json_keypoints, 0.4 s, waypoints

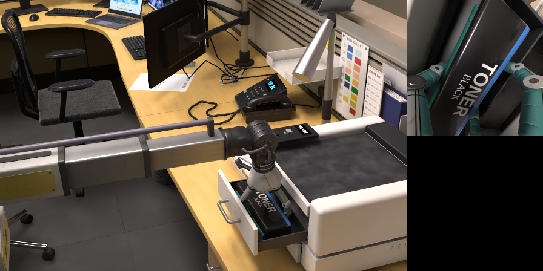R 55 -814 121, 14 -14 -98, -1 -99 14, 114, tips 0 -64 147, 57 33 147, -57 32 147. Camera -1096 -325 1019, 85 -23 -47, -28 -96 -4
{"arm": {"points": [38.5, -796.7, 239.1, 55.9, -747.7, 112.0, 54.1, -880.0, 131.0], "thumb": [0.0, -63.5, 146.9], "index": [56.9, 32.5, 146.6], "middle": [-57.0, 32.3, 146.7]}}

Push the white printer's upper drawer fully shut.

{"arm": {"points": [38.4, -796.8, 270.1, 55.8, -749.0, 143.2, 54.0, -879.0, 161.9], "thumb": [0.0, -63.7, 146.8], "index": [55.4, 32.0, 146.8], "middle": [-55.6, 31.8, 147.2]}}
